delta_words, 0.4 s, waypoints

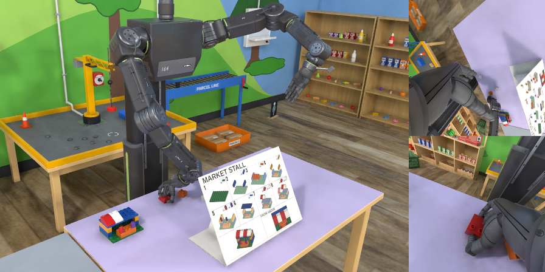R -142 865 1407, -30 91 -29, -63 4 78, 30, tips 13 10 91, 13 67 91, 5 37 59, -8 33 55, -18 32 50. L 378 424 1524, -57 60 -56, -1 -69 -73, 81, tips 13 10 103, 18 -89 104, 3 -90 105, -11 -90 102, -24 -88 86. Base. Camera 865, 1 37 93, 100 -3 0

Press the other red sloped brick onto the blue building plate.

R down 3 near 2 tipaway 0 close 17t500512498i501491498m500500497r500500497l501501497 L near 1 tipaway 0i500500500m500500500
